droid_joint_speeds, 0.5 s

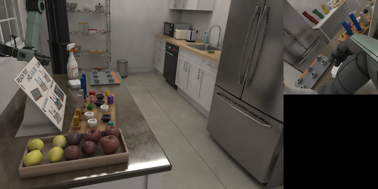R joints -34 25 88 78 -109 12, 312 440 1118, -95 6 -32, 10 99 -10, 65, tips 20 14 149, 27 98 150, 5 98 150, -16 99 145. Torso joints 723. Base. Camera 1104 1792 1462, -77 -51 -39, -57 82 4

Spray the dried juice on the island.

[-0.34, -0.30, 0.00, 0.46, 0.14, 0.04, 0.43, 0.000, 0.000, 0.000, 0.000, 0.000, 0.000, 0.000, 0.000, 0.000, 0.000, 0.000, 0.000, 0.000, 0.000, 0.000, 0.000]
